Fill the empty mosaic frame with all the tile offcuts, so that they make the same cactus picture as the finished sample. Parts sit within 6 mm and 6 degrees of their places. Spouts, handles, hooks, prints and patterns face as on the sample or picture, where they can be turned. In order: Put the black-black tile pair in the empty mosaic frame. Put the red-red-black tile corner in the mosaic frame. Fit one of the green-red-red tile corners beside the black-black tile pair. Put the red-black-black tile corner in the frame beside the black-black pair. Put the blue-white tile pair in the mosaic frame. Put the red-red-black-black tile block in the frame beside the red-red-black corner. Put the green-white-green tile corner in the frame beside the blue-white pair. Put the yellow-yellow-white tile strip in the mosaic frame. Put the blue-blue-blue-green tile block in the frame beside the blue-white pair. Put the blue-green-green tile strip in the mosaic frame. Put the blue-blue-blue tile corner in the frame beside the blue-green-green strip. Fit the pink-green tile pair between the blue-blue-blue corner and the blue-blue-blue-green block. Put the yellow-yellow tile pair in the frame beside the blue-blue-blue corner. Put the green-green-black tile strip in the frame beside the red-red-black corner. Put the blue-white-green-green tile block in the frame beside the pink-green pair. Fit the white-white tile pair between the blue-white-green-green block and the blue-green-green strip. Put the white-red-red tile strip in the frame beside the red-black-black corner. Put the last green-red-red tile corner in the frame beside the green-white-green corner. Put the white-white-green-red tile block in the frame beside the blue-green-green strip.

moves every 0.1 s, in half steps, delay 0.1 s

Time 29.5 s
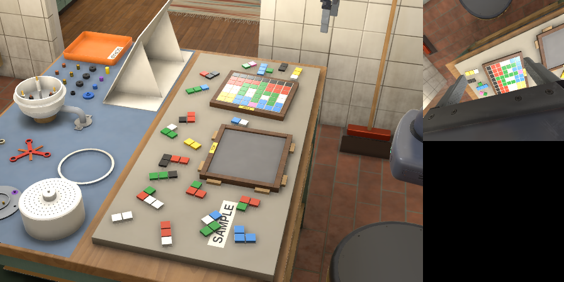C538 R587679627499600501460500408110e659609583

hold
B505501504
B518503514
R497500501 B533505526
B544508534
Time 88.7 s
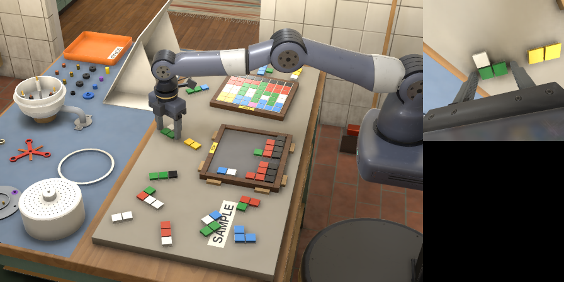C538 R468751590500600500575501434064e552680585

hold
hold
R502498501500498500484
hold
hold
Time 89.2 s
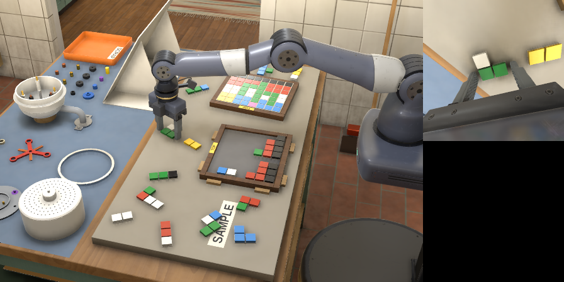C538 R468751590500600500575501434061e552680585

hold
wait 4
R502484501
R504472500500502500500
R513460490500510500500
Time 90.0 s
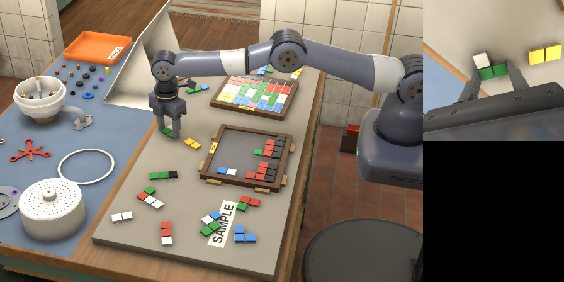C538 R468751590500600500576500435051e552680585

R524460480500520500500
R538468469500538500500
R550480461500556500500
R554488456500572500500
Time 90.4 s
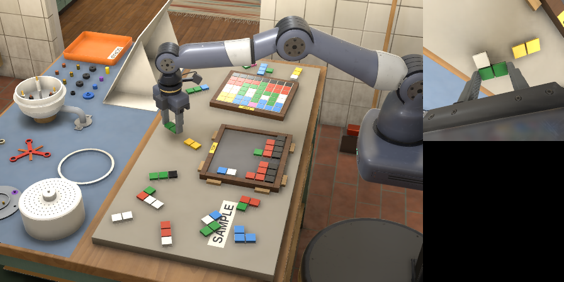C538 R473743586500600500564501423051e556667583

R555494455500584500500
R555496455500592500500
R555496455500594500500
R554498456498592499500
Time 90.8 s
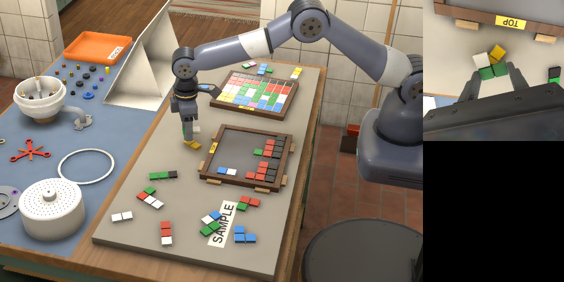C538 R485742575499600501501501400051e565650577

R555498455498592499500
R554498456500590500500
R555498455500592500500
R554496456500592500500
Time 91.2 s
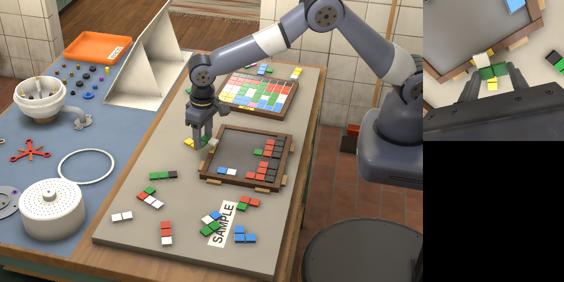C538 R497742565499600500437500422051e572641572

R554496458500592500500
R554498456500592500500
R555500455500590500500
R553502456500580500500
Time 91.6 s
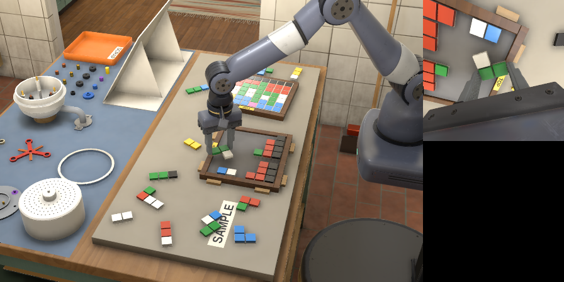C538 R507742556499600500404499472051e577637569

R551506459500568500500
R540510470500546500500
R527512479500528500500
R513508490500512500500
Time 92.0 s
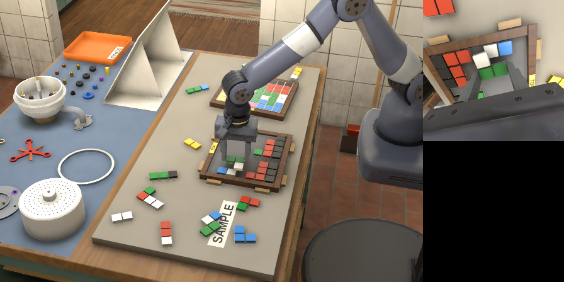C538 R518744546499600500403499523051e582633564

R504502500500504500500
hold
hold
hold
R502500501
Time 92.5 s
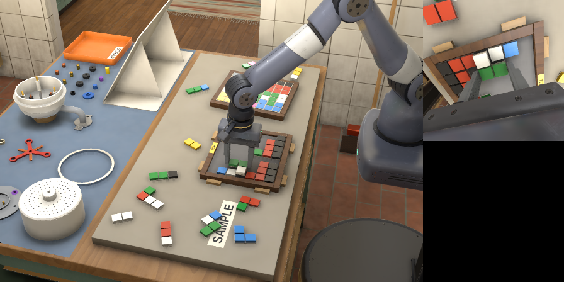C538 R518745546499600501404499527051e582633564

R503504499
R503510499
R502512501
R501512503
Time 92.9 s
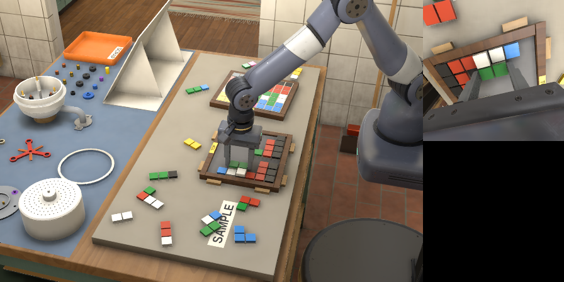C538 R518747545499600501404499526051e581634563

R501508503
hold
hold
R502498501500502500510
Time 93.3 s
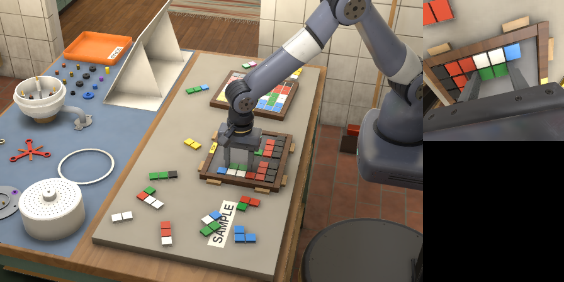C538 R518749546499600501404499526051e580635563

R502498501500500500506
hold
R502498501500500500500
hold
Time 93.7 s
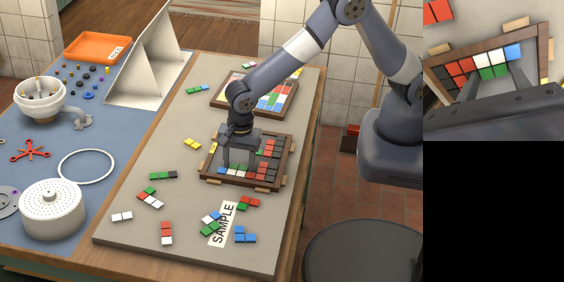C538 R518749545500600501404499527057e580635563

hold
R502486501
R504474506
R513474525
R524482550500500500480
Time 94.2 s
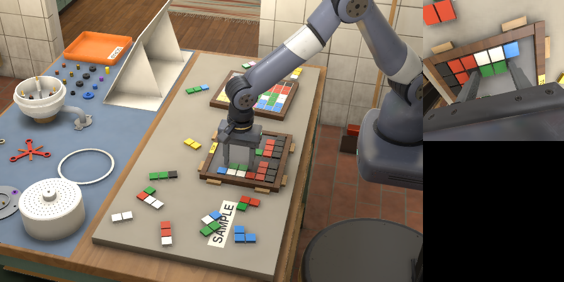C538 R519745547499600501404499527057e582632564

R533490574500502500500
R540494588
R545496597500502500500
R543498596500502500500
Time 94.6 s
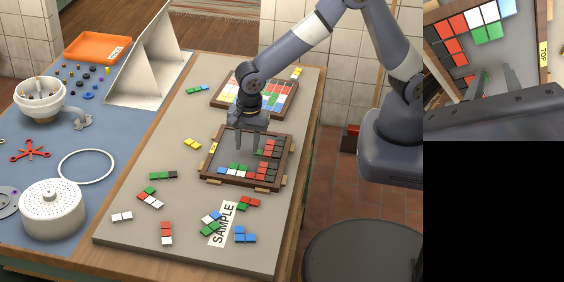C538 R526744563499600501404499528037e586628571

R545500597500504500500
R545498597
R544498598500504500500
R544498598
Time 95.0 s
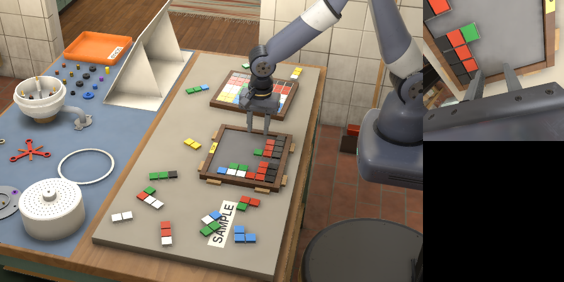C538 R535743584499600500405499530037e592623581

R545500597500504500500
R545500597
R543498596501502498500
R543498596501504498500
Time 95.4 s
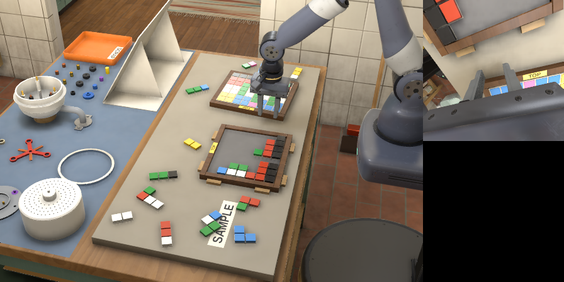C538 R546744608499600500405500532037e599620593

R543500596
R543500596500504500500
R543498596
R543498596500504500500
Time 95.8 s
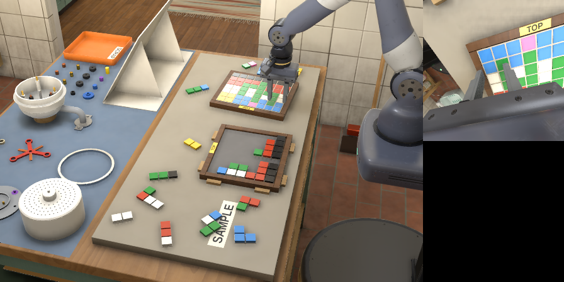C538 R555743629500600499406500535037e603620602

R541500595
R542500598503502499500
R542500598503504499500
R543500596500504500500
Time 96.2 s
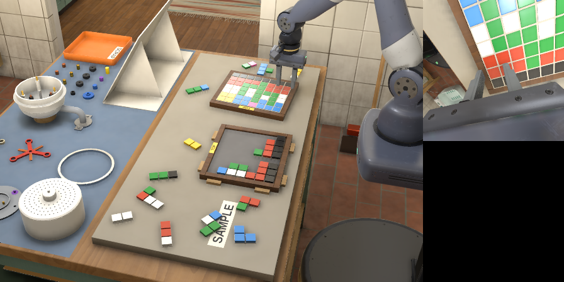C538 R563743647500600500407500537037e605621610

R542500598
R542500593501502498500
R538504582
R533510574502502501500
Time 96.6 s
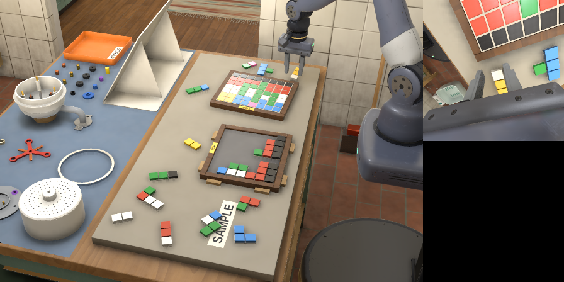C538 R573744670500600499408501539037e609626623

R524514554502502501500
R514516533
R505510513
R503504503
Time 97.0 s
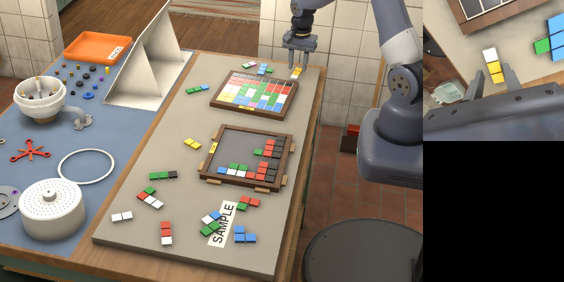C538 R577747678500600499408500540037e610629628

hold
hold
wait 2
R499498497
hold
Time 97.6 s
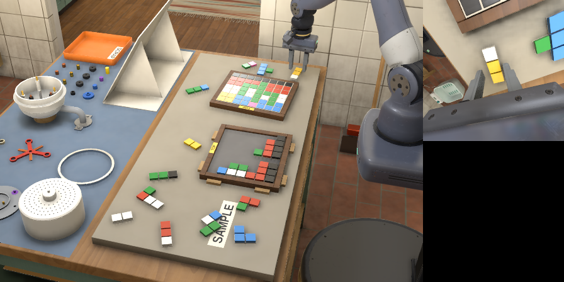C538 R577747678500600500408500540037e610629628

R499500497
hold
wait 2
R500506500
R500512500500502500500
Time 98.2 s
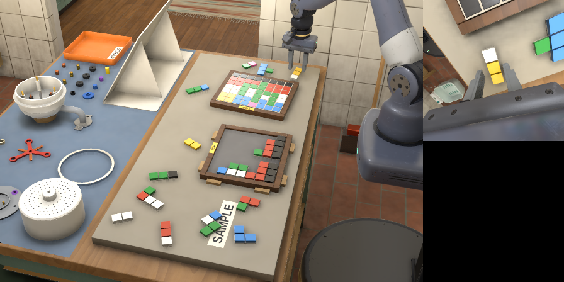C538 R577747678500600500408500540037e609629629

R500514500
R500514500
R501510498
R501504498
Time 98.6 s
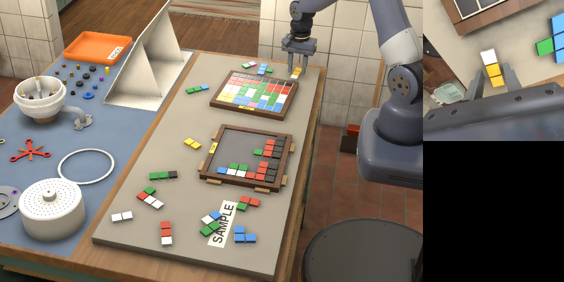C538 R576750678500600500409500541037e608630630

hold
R500498500502500501484
hold
R503498499500500500500
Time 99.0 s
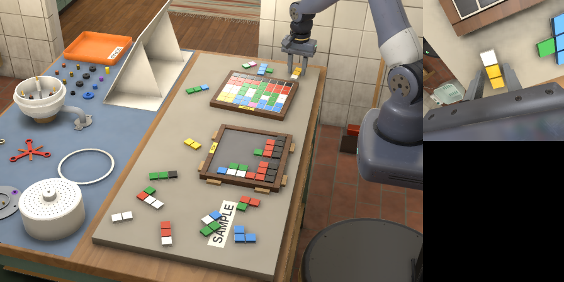C538 R576751678500600500409500541035e608630630

hold
R500500500
hold
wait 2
R501488498
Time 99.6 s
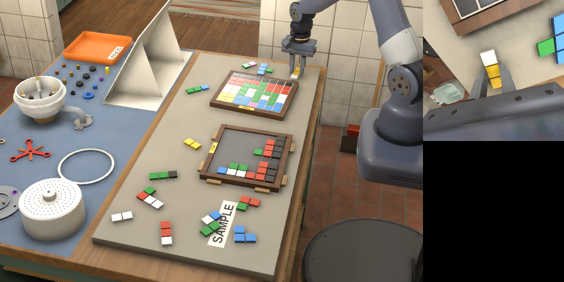C538 R576751678500600500409500541025e608630630

R499474497
R493462486500496500500
R483460470500490500500
R468468444500480500500
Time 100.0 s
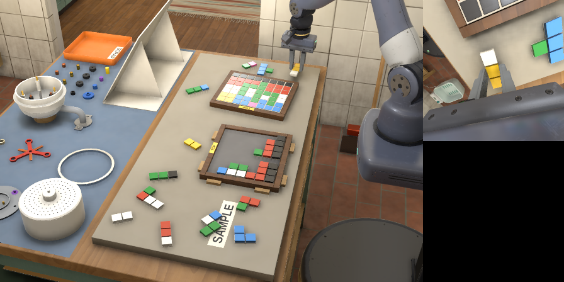C538 R575744675500600500407500537025e610627625

R455480423500470500500
R447490413500458500500
R445498412499452502500
R444500409497448501500
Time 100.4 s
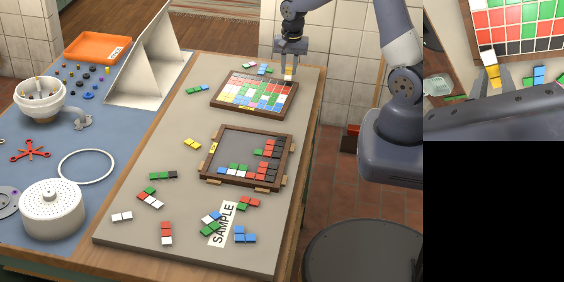C538 R565741660500600501401500514025e607624617

R448498411498448499500
R448498411500448500500
R446500410499448502500
R445500412499448502500
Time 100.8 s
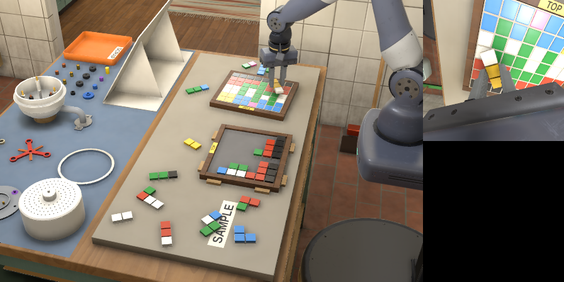C538 R553742640500600501403500474025e602622608

R447498413499448502500
R446498410499448502500
R447500413498450499500
R445500412498448499500
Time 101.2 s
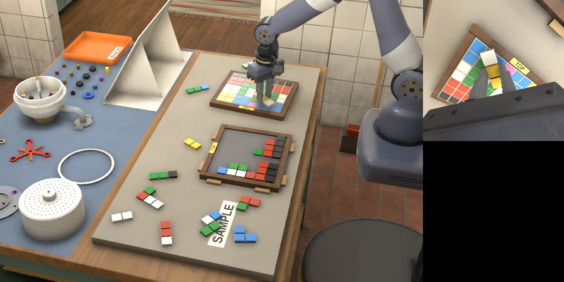C538 R539742618500600501424500436025e595623597

R446500410499446502500
R446498410499448502500
R447500413499450502500
R452504422498456499500
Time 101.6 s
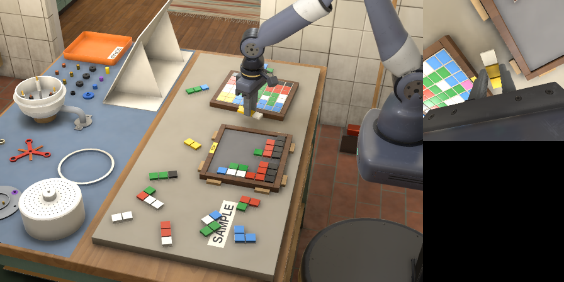C538 R528742601500600501450500413025e590625591

R459506434498466499500
R471510452499476502500
R483512470499486502500
R492508488
